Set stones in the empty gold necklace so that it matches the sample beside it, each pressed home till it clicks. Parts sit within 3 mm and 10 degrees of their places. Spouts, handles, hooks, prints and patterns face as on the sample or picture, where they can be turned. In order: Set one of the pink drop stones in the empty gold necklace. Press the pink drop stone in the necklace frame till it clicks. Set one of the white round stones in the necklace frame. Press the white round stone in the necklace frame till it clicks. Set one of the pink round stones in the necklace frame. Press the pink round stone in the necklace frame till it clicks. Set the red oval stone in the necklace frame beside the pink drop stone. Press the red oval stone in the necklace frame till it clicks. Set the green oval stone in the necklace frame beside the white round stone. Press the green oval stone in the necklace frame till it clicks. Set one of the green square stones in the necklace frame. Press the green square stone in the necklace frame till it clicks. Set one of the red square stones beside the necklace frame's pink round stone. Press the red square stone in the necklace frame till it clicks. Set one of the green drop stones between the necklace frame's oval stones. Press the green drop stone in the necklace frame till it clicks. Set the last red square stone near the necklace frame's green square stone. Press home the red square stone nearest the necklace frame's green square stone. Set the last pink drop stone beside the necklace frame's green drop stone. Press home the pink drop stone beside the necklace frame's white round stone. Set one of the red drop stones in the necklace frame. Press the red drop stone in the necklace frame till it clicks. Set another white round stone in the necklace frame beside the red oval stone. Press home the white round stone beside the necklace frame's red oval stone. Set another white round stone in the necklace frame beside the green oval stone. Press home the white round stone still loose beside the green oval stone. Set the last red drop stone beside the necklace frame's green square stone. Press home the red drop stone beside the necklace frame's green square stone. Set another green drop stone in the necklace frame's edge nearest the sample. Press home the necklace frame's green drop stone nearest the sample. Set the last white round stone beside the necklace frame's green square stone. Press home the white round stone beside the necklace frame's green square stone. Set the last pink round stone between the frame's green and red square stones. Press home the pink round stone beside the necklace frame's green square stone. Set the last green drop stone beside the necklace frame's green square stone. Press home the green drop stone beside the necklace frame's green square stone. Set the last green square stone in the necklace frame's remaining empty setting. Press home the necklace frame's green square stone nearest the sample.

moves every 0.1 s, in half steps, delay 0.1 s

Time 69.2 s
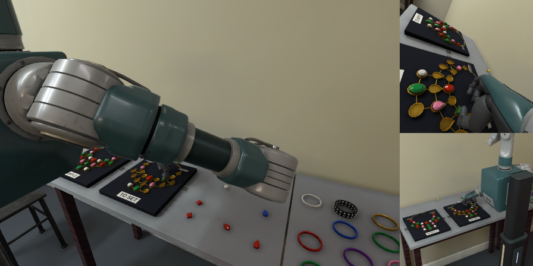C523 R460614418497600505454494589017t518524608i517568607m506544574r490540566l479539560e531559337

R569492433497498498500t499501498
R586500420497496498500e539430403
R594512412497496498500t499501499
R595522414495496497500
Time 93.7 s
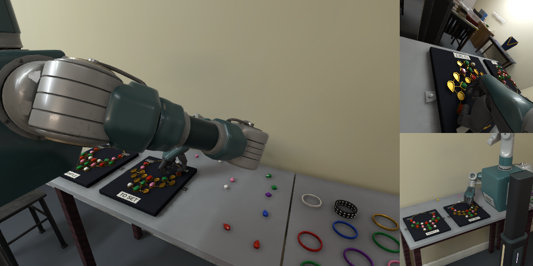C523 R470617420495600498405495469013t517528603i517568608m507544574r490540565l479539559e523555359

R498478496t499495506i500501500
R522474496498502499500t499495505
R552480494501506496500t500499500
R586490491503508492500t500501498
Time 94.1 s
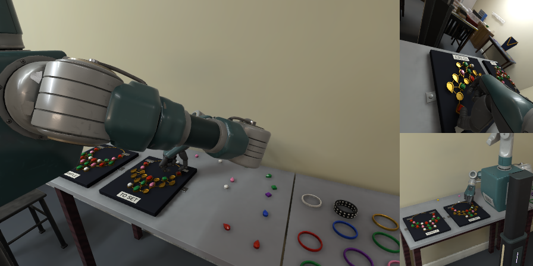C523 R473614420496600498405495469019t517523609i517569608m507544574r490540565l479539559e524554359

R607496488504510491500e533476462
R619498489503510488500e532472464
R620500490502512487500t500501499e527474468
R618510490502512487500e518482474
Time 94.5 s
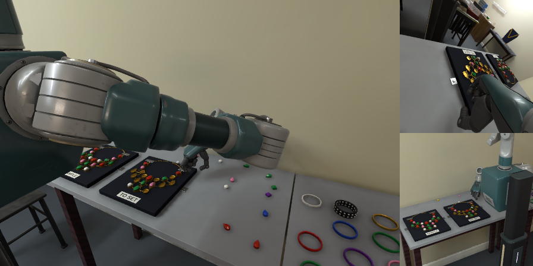C523 R495613418502600500403502476018t517524607i517569608m507544574r490540565l479539559e531549351

R618522490502512487500
R608528491502510487500
R592526492502508489500
R567520494501506491500
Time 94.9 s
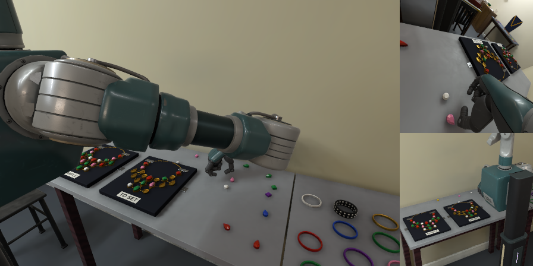C523 R519617416510599501402510484017t517525606i517569608m507544574r490540565l479539559e534546346

R544516496502504494500
R519508496501502496500
hold
hold
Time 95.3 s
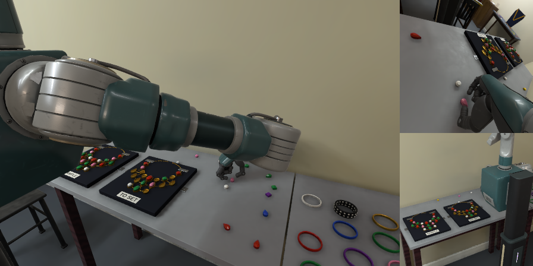C523 R527620416514599501402514487017t517525606i517569608m507544574r490540565l479539559e534547346

R497498501
hold
R497500501t500502500i500497500
R497508501500502500500t501505500i501495500
R497516501500504500500i501495500
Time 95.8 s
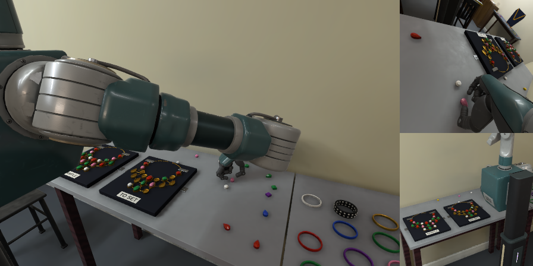C523 R527620416514599501402514487017t517525606i517569608m507544574r490540565l479539559e534547346

R497514501500504500500i501495500
R497508501i500495500
Rt500501500i500495500
R497500498t500502500i501495500
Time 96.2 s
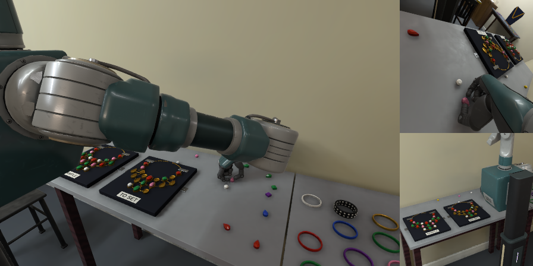C523 R527623416514599501402514489008t518530606i518562608m507544574r490540565l479539559e533548347

Rt500504500i501494500
Rt500504500i501494500
Rt500500499i500499499
Rt500503498i500497497m500500499l500500499
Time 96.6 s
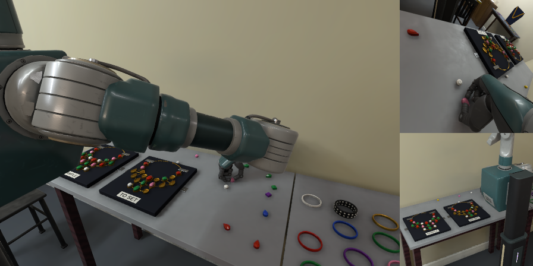C523 R527623416514599501402514489004t517531607i519557609m507544574r490540565l479539559e533548346

R498496499t501506496i501495496m500500497r500500497l500500498
R498484499l501500497
R494468498500502500500m500500497r500500497
R468452497500508500500i501493496m500500497r500500497l501501497e515478486
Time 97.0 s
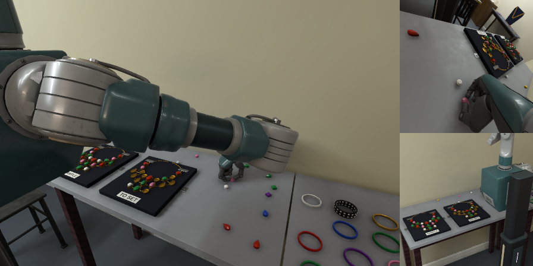C523 R527622416514599500402514489004t518532607i519558608m507544571r490540563l479539557e533548346

R435446497500516500500m500500497r500500497
R399456496501526498500
R375474495500534500500m500500497r500500497l500500498
R362488496500534500500
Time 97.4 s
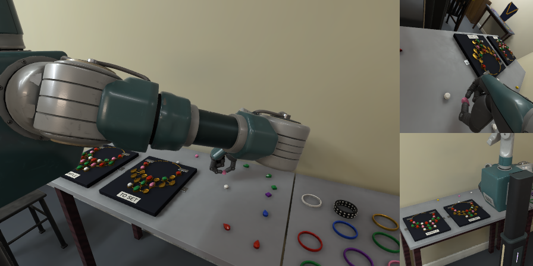C523 R516613416515599499401515499004t518533607i518558608m507544568r491540560l479540555e536544341

R362496496500532500500e497508501
R361500495502524501500t500505497m500500497r499501498l500501498
R359500494501516503500
R359498494
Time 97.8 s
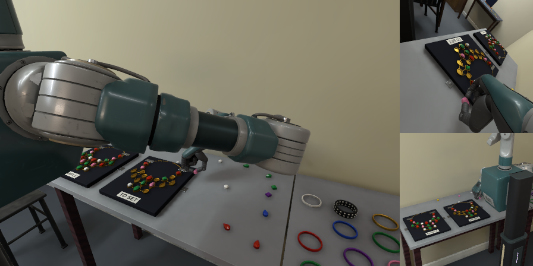C523 R489612415515599496403515520004t518533607i518558608m507544565r490540558l479540552e536546341

R359498494m500501499r500502499l500501499
R360500492
R362500493e456524565
R374500494e455520563
